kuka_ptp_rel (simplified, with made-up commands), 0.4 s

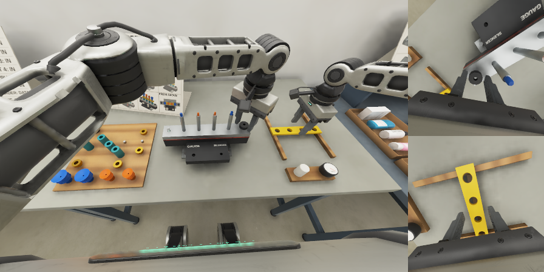R joints 100 66 -115 92 93 -73 -65, 447 -387 38, 0 0 -100, 100 0 0, 54. L joints 93 -16 -95 62 95 -86 -150, 414 -152 99, 0 0 -100, 74 67 0, 38. Torso joints 388. Base. Head -3 52. Camera 115 -4 426, 61 -3 -79, -5 -100 0

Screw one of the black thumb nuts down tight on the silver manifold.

R: PTP_REL {A1 -0.51, A2 -0.16, A3 -0.17, A4 -0.19, A5 -0.15, A6 0.63, A7 0.01}
L: PTP_REL {A1 -0.30, A2 -0.11, A3 -0.52, A4 -0.18, A5 0.00, A6 0.44, A7 13.30}
SET_torso({t1 4.3})
